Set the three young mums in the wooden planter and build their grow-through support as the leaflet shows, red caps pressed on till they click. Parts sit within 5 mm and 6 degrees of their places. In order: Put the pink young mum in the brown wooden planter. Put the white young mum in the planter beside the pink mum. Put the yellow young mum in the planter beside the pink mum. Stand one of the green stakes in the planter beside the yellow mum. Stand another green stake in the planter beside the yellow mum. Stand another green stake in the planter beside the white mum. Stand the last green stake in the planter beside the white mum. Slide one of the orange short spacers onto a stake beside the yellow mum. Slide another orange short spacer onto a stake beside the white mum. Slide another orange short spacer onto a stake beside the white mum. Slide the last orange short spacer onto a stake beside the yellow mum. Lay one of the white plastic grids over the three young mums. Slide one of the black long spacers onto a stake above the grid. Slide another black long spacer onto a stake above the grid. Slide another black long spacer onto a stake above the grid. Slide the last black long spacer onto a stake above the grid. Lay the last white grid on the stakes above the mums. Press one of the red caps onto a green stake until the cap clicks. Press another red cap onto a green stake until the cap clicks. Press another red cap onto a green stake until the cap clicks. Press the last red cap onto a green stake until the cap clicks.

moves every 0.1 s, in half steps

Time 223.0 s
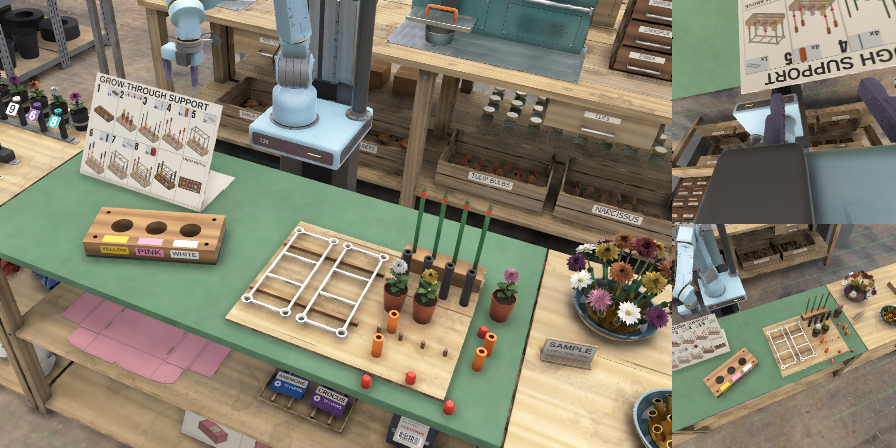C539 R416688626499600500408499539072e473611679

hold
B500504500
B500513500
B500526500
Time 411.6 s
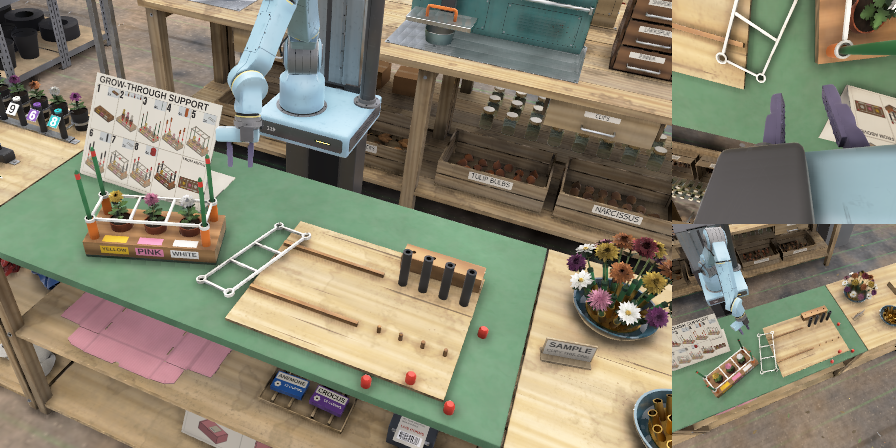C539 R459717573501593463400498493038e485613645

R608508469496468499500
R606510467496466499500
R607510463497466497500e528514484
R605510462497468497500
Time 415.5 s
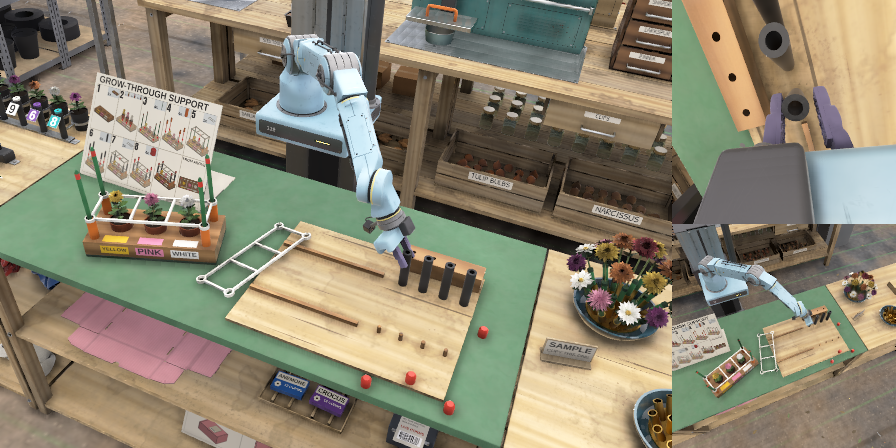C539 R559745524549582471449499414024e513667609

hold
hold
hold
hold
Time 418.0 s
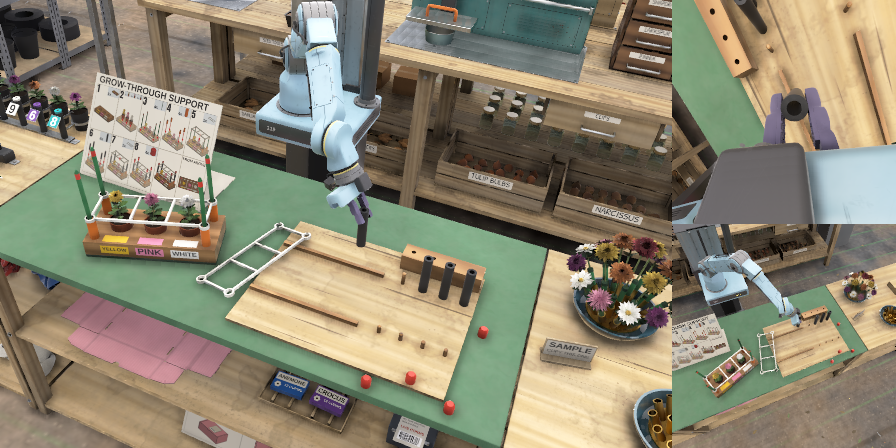C539 R529719531544582464437499422021e497637621

R401456520500532502500
R401456520500534502500
R399458520502534500500
R397458520502534500500
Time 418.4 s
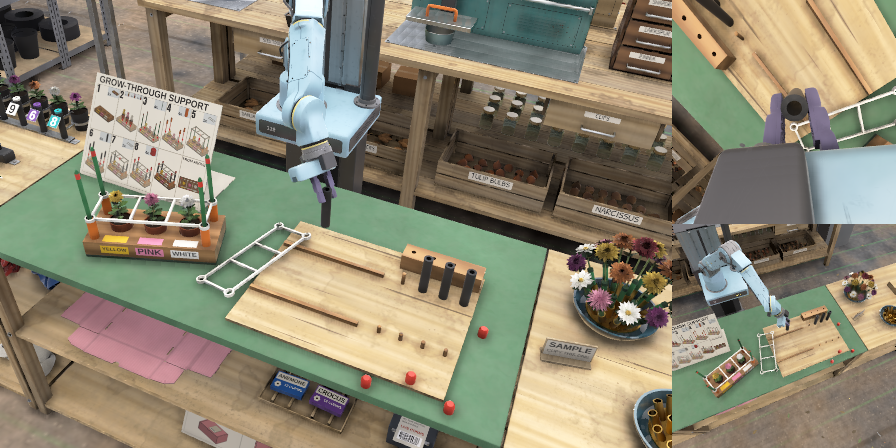C539 R507709536533582454420499440021e491626630

R399460518502534500500
R401460518502534500500
R397460520500536500500e493472531
R397460520500536500500
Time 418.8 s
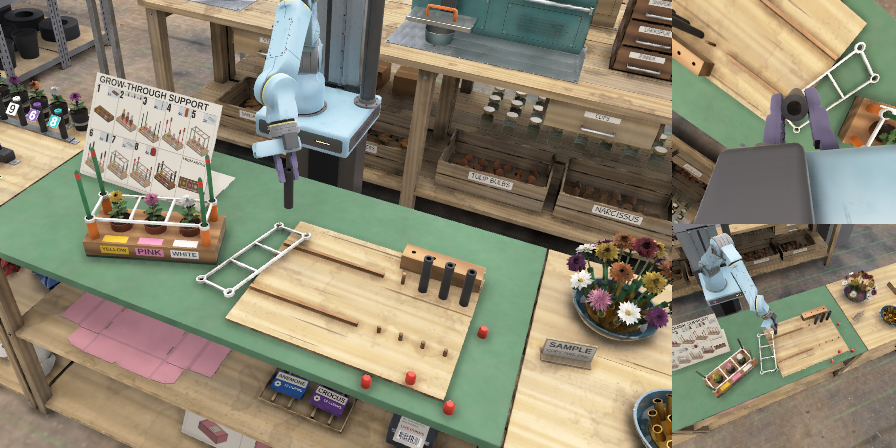C539 R484700540520583448407500464021e488618637

R399462518500534500500
R397464520502534500500
R395464521502534500500
R397462520500534502500
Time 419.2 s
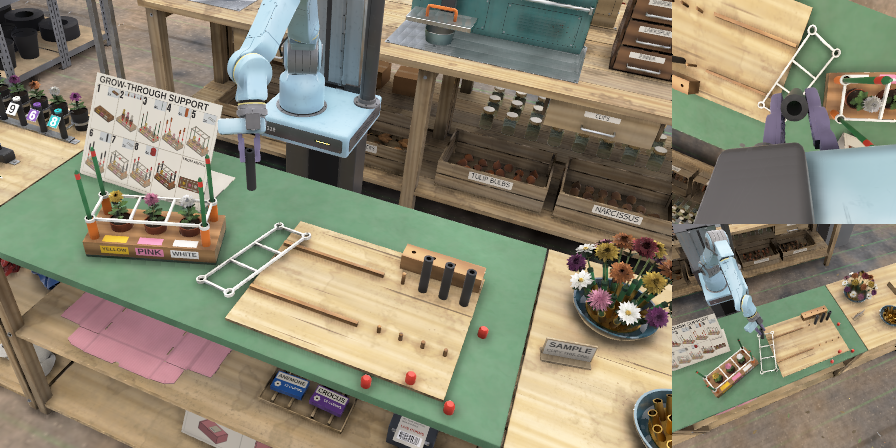C539 R462692545506583445401500489021e485614642

R397464520500534502500
R397468520500534500500
R395468521500536500500e494502499
R393470521500536500500e494504492
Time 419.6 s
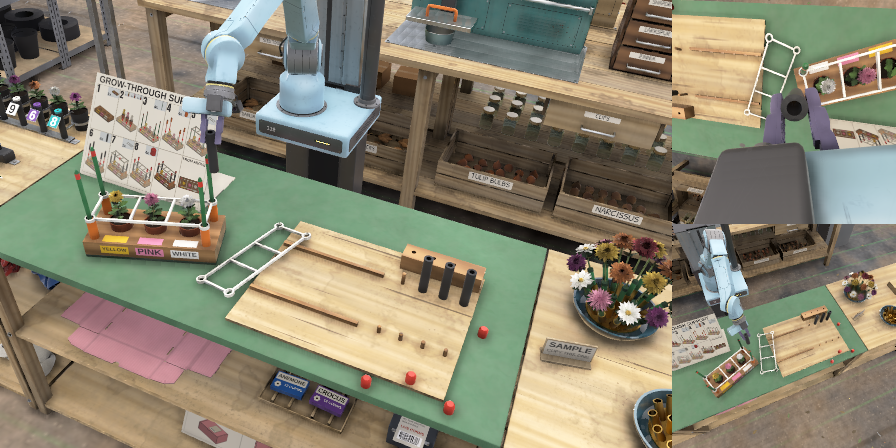C539 R439684549491583445401500516021e483614644

R397474522500534500500e488508489
R392476523500534500500
R392478525500534500500
R392482523500530502500
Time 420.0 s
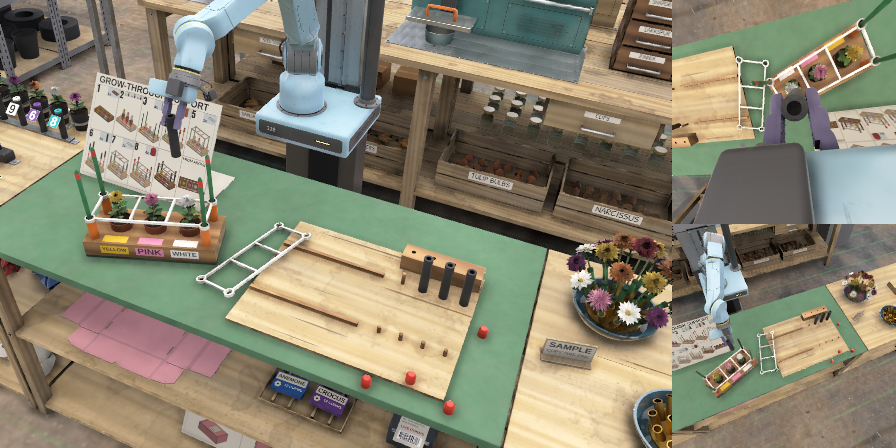C539 R416679555478583449408500540021e479616641

R390488522500524502500
R392492525500514500500
R394496525
R394502525e430526490
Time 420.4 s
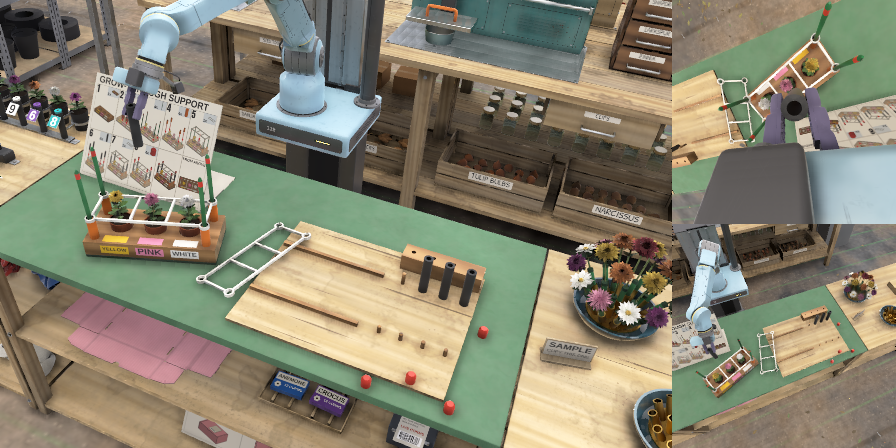C539 R392677560471583452414500551021e467620638

R396508523
R403510521
R413508521
R437508514
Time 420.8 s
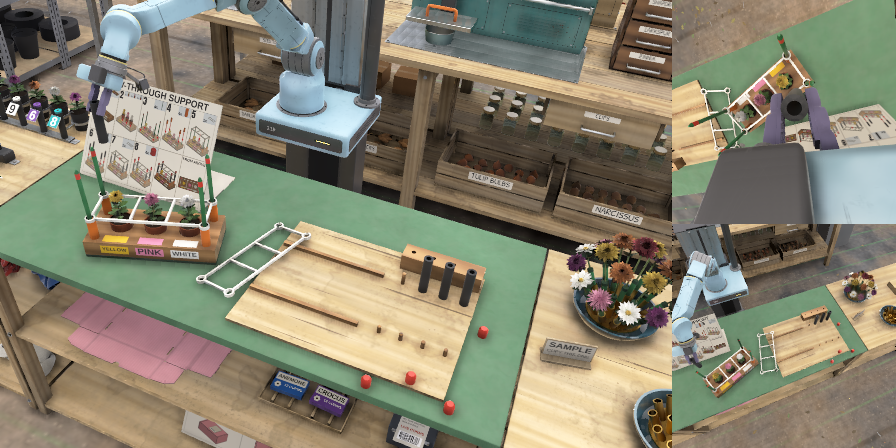C539 R371679565472583452414500551021e452627637

R461506510
R483502504
hold
R500498500
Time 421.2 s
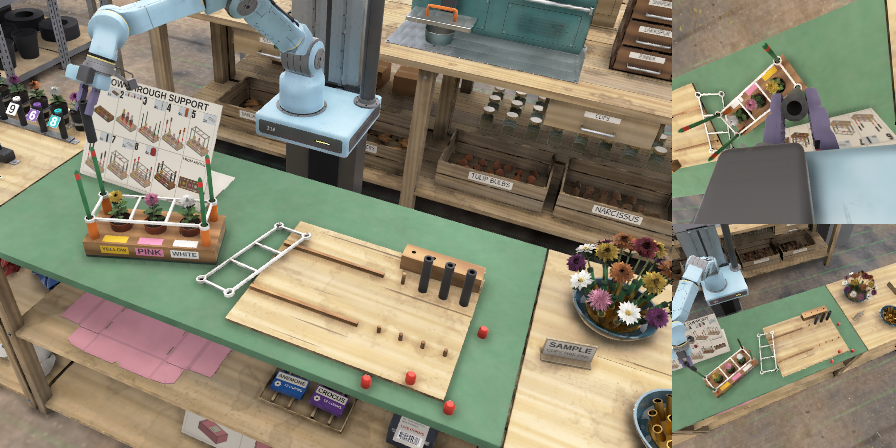C539 R366680566472583452414500551021e448629637

hold
hold
hold
R498510498500500502500
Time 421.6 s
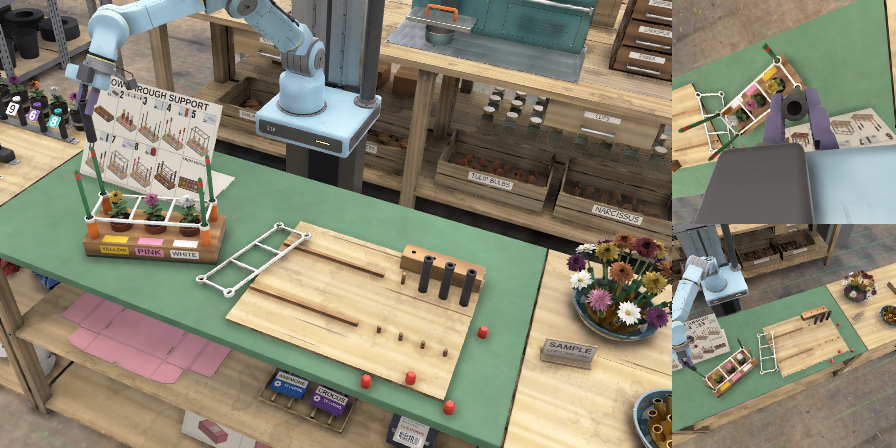C539 R365679566471583452414500551021e447629637

R495520497
R495528497500502502500
R496528501
R502530500
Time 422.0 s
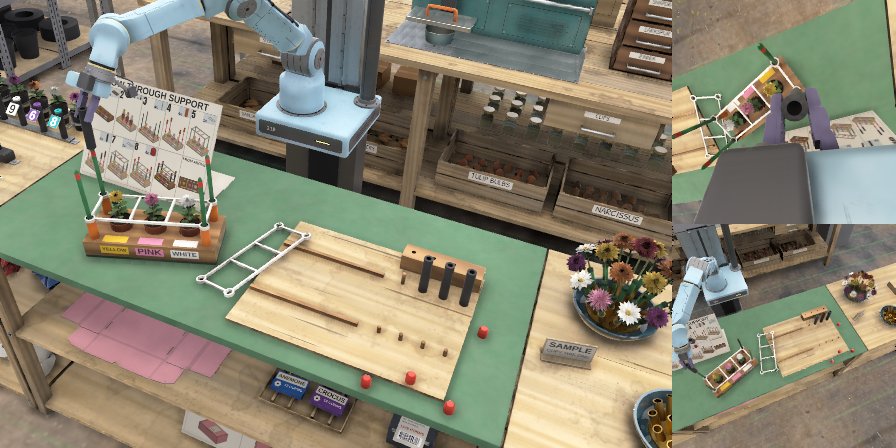C539 R364685566470582452414499551021e447630636

R502534500
R504546501
R503556503
R503566505
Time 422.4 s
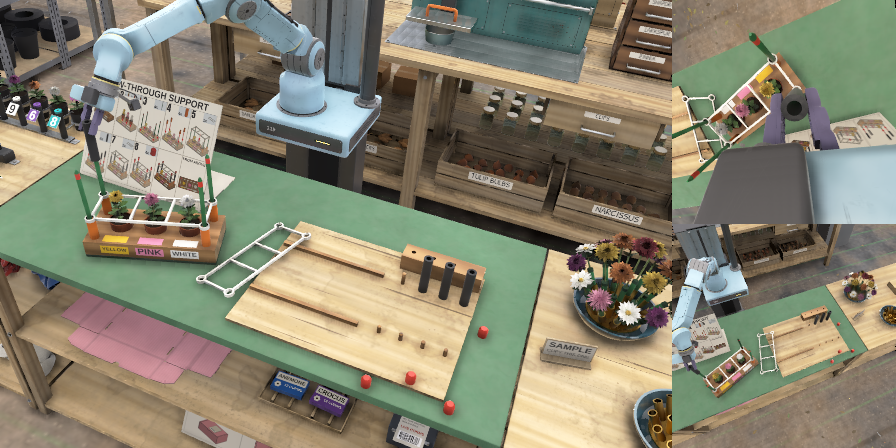C539 R365694566470582452414499551021e446632635

R502572502e492518488
R502576500e489522487
R502574498e484524490
R500564502e483522492
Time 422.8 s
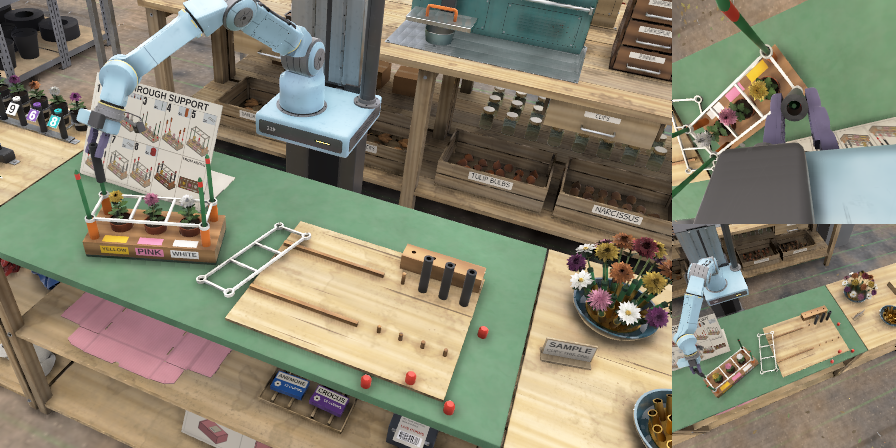C539 R366711566470582452414499551021e444636633

R500550502e487516493
R500534500e491512496
R500520500500500500510e494508499
R500510500e496504499
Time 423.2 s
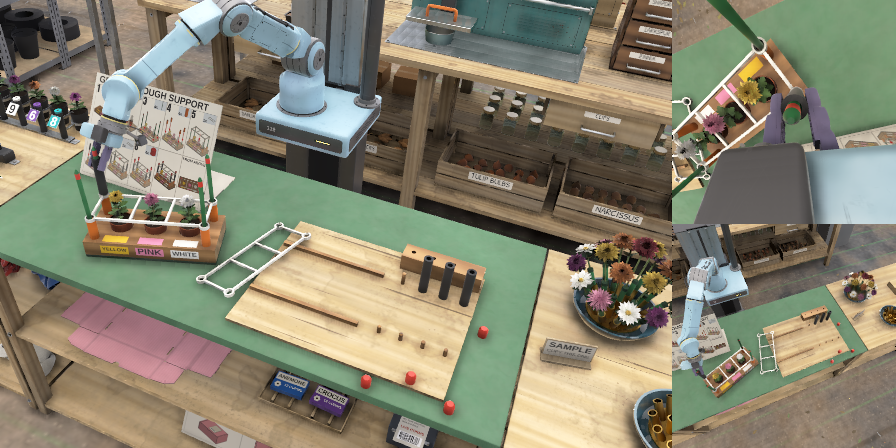C539 R365719567470582452414499551022e441639632

Re498500500
R500500500
hold
hold
R507490504
